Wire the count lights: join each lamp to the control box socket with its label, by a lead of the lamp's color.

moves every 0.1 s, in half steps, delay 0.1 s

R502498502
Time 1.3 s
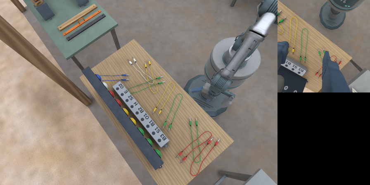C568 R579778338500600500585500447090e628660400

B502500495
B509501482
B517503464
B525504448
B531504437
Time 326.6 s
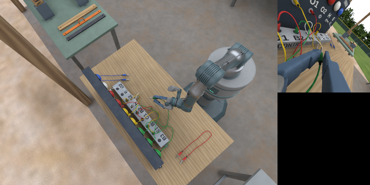C568 R496819357413537531516460590011e566701348

R503488467504460489500
R504488465504460489500
R504488465503462491500
R504488463503462491500
R504488463505460491500
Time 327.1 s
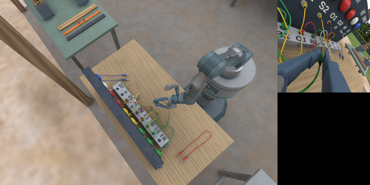C568 R496817347411545502481457588011e567694356

R504488463505460493500
R506490463505460495500
R506490463505460495500
R506488463506458497500
R506488463506458497500
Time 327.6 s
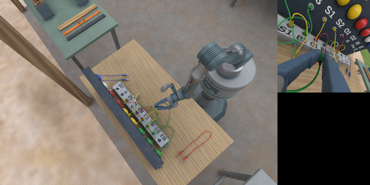C568 R497815337418550474449455574011e566689365

R506488463506460499500
R506488465508460501500
R508490464509460503500
R507490466509460505500
R507490466511462506500
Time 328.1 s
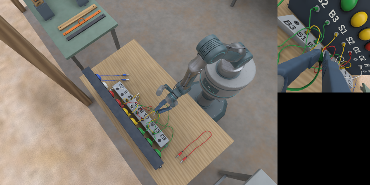C568 R499813328431553450427450548011e565687371

R507490466511462506500
R509490468511462506500
R509490470511462508500
R509490470512462510500
R507492470514464512500
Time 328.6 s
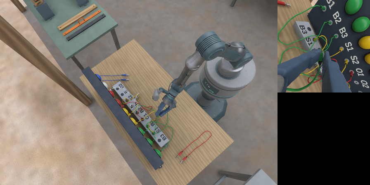C568 R500811320447555435420442515011e564686375

R507492470514464512500
R508492472514464514500
R508492474514466514500
R508492474514466514500
R508492474515466516500
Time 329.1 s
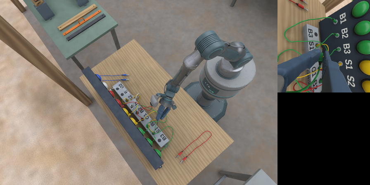C568 R501810313461559429426434486011e564686375

R506494477515466516500
R508494476515468516500
R506494477515468518500
R506492477515468518500
R506494477515468518500
